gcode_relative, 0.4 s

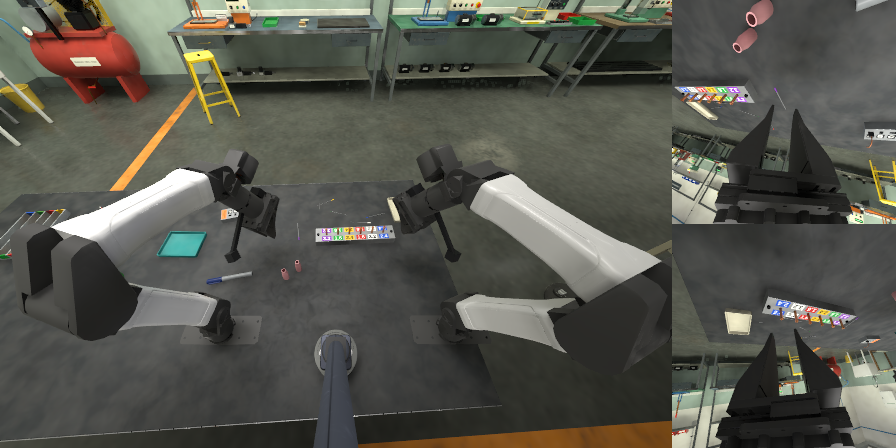R 284 -200 144, 40 29 -87, -58 81 0, 26. L 286 192 114, 28 -32 -91, 37 91 -20, 26. Head 0 52. Camera -85 0 638, 62 0 -79, 0 -100 0

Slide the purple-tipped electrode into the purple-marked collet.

T2 G91 G1 X0.8 Y-36.7 Z15.8 A4.3 B-7.0 C-13.6 S26.0
